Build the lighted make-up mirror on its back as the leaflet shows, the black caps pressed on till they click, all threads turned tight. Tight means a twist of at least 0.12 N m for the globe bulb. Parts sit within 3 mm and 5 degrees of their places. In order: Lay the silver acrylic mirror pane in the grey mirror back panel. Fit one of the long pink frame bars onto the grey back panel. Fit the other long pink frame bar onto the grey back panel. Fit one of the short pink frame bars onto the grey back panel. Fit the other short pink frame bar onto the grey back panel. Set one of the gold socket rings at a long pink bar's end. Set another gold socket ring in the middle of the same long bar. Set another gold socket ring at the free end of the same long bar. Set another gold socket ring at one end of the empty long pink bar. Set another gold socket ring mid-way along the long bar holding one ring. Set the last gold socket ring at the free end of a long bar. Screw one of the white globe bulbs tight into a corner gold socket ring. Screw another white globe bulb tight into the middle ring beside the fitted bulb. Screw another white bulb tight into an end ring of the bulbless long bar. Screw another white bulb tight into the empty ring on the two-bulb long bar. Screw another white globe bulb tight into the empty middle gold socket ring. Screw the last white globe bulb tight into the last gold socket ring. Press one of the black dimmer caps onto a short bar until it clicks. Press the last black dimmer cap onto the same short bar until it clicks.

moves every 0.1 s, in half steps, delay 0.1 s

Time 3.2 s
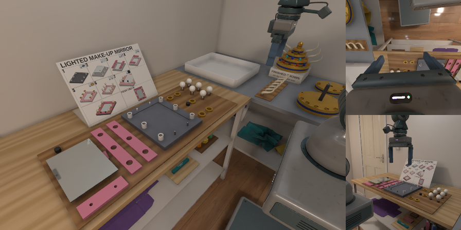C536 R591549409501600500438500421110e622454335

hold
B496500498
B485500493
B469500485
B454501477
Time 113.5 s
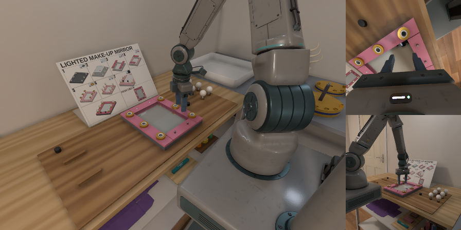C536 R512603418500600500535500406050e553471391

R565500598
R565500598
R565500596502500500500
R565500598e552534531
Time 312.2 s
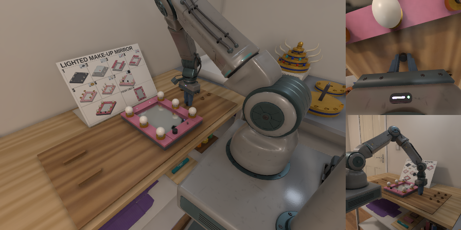C536 R522620454500600500440500580021e504496394

R499400476500496498500
R494422444500494498500
R492450412500492500500
R492478389498492500500
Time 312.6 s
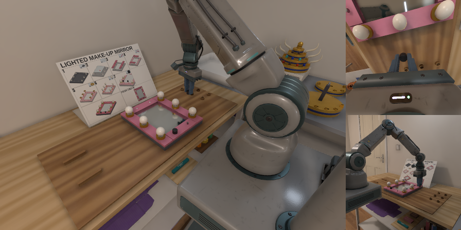C536 R521602446500600500437500578021e505483380

R491494385498492498500
R490502383498492498500
R491504385500492500500
R492514391500492500500
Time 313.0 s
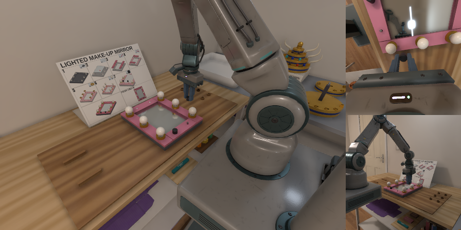C536 R520601426501600500433500574021e507475369

R492530401500492500500
R493546432498494498500e492504500
R496554464e483520526
R499544488498498500500e485520534
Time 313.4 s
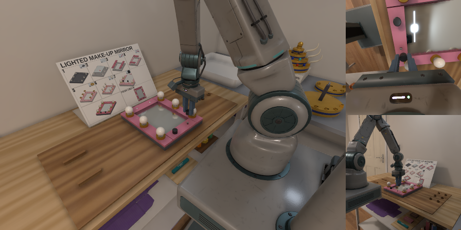C536 R518607406501600500429501571021e508473364

R500524498
R500508500
hold
R500502500
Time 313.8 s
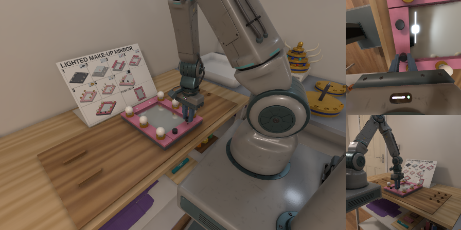C536 R518612405500600500429501570021e508474367

hold
hold
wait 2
R502502500
R502506500
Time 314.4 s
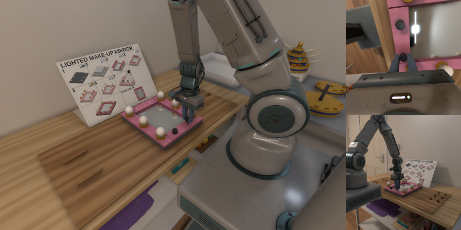C536 R518612405500600500429501570021e508474367

R502512500
R500514500
R500514500
R502512500
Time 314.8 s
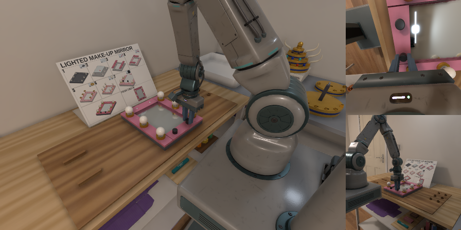C536 R518615405500600500429500570021e507476370

R502508500
hold
hold
R500502500500500500510
R500502500500500500508
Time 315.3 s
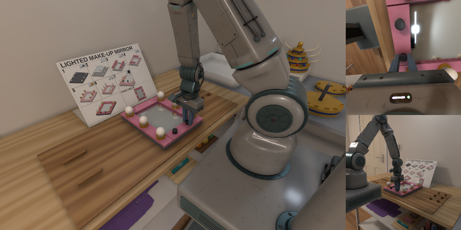C536 R518616405500600500429500570021e508476371

hold
R500500500
R500496500
R500486500
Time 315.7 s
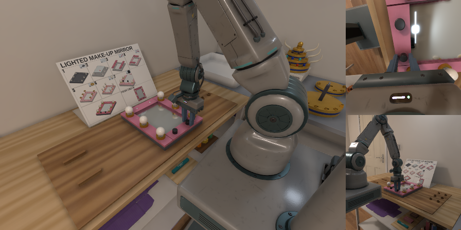C536 R518616405500600500429500570029e508476371

R500476500
R500478500
hold
hold
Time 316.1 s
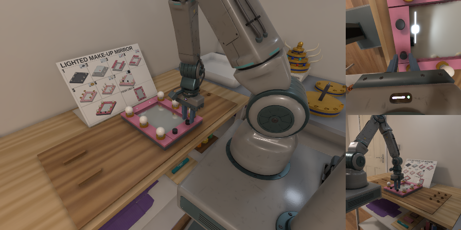C536 R518612405500600500429500570029e508474368

hold
R500500500500500500471
hold
hold
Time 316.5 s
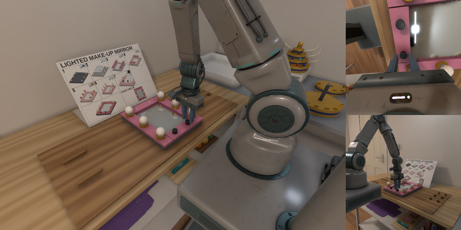C536 R518612405500600500429500570024e508474368

hold
R500502500
R500506500
R500506500
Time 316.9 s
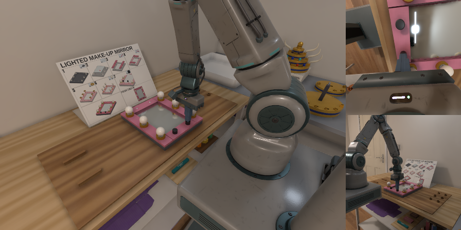C536 R518613405500600500429500570000e508474368

R500504500
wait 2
R500508500
R500514500
R500520500
